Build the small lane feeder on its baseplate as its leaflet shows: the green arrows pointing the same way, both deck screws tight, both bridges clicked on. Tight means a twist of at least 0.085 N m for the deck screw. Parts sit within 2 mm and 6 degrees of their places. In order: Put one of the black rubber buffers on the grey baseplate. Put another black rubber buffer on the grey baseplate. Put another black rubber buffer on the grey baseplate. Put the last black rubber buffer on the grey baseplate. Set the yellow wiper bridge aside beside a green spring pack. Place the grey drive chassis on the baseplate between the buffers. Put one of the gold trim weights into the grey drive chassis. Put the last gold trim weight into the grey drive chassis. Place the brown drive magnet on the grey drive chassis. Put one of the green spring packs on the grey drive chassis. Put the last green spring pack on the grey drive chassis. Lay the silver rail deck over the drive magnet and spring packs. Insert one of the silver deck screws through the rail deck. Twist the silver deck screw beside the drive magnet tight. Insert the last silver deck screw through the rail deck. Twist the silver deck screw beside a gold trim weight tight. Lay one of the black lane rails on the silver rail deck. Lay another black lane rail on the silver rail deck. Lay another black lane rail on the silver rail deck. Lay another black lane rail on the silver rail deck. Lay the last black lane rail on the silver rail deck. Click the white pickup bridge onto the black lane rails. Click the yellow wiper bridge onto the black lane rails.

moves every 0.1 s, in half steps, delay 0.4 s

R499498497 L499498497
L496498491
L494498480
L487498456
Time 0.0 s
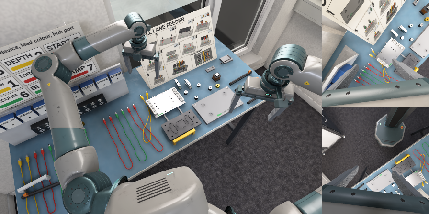C559 R576659337500600500404500527128e642606285 L472677406500600500596500473128e399622364

L480498431
L476498414
L476498411
L480498423
L484498443
L490498463
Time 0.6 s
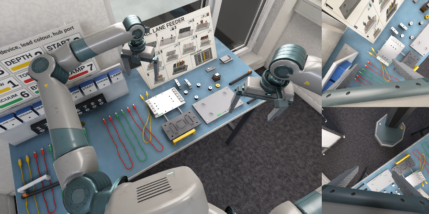C559 R576659337500600500404500527128e642606285 L471677401500600500596500473128e395622362

hold
hold
L499498494
hold
hold
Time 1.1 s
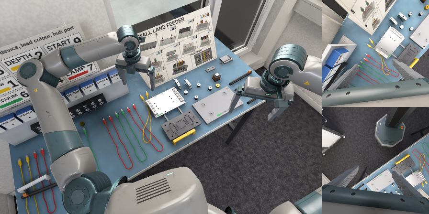C559 R576659337500600500404500527128e642606285 L467677388500600501596500473128e388623358

hold
hold
L500496496
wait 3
L499498497
B501497503
B502491511
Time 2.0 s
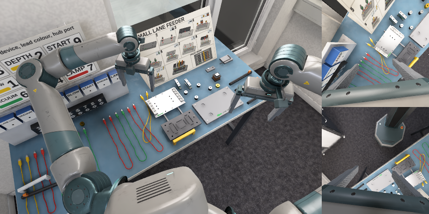C559 R576659337500600500404500527128e642606285 L467677387500600500596500473128e387623358

B505482523
B508472534
B511464545
B513456554
B515450562
B517445569
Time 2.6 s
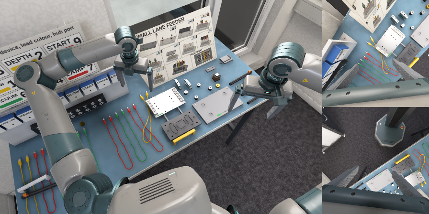C559 R576659339500600500403500524128e644606290 L465677385500600500597500476128e387623354

B519442575
B520439578
B521437580
B521437579
B520439577
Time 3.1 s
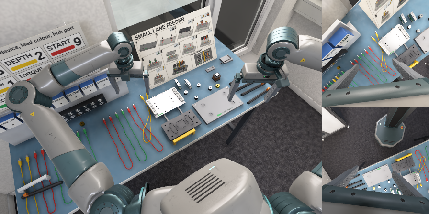C559 R578659356500600500400500503128e655606322 L460677378500600500600500497128e390623332

B518442574
B517446569
B515451562
B513458553
B510465544
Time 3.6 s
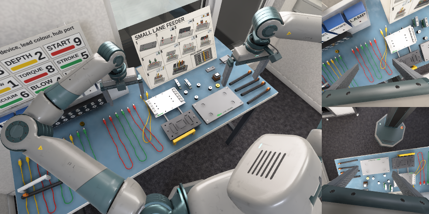C559 R574659379500600500403500474128e657606368 L455677366500600500597500526128e401623302

B507473533
B505483522
B502492510
hold
hold
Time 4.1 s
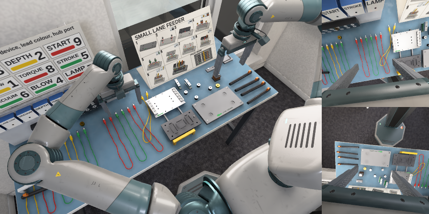C559 R567659396500600500411500454128e650606403 L453677357500600500589500546128e415623282

hold
hold
hold
R494514501500500500460
R485534502500500500460
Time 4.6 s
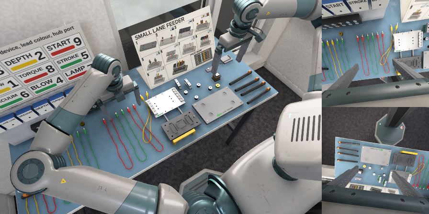C559 R565659398500600500413500450128e648606409 L453677354500600500587500550128e418623278

R471566505500500500460
R459592509500500500460
R448612512500500500460e449550529
R442622513502500501478e446554530
R442626513e438556527
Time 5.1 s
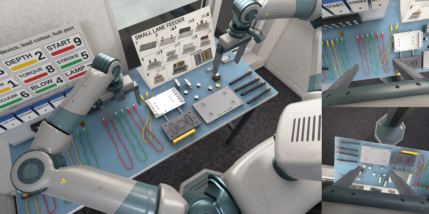C559 R564661398500600500413500451096e648607409 L453677355500600500587500550128e418623278

R442626513e438564527
R442628513e437566524
R442628513e438570523
R445628513e441570519
R451624510e443572516
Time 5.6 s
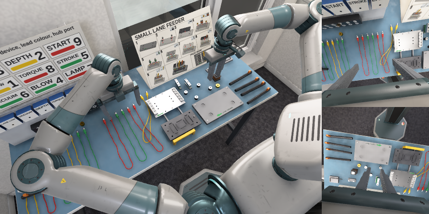C559 R555682401501600500413500451036e638616414 L453677355500600500587500549128e418623278

R467610508e455566512
R481590504e473556509
R492560502e485536505
R498534499
R501516498
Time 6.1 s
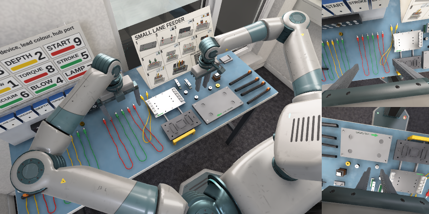C559 R543707403500600500413500451036e626629419 L453677355500600500587500549128e418623278

hold
hold
hold
hold
hold
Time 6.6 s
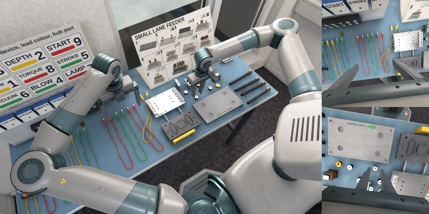C559 R541719404500600500413500451036e623635420 L453677355500600500587500549128e418623278

hold
R503496499
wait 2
R505506496
R506518494498500499500
R508530495
R505538496
R504536498
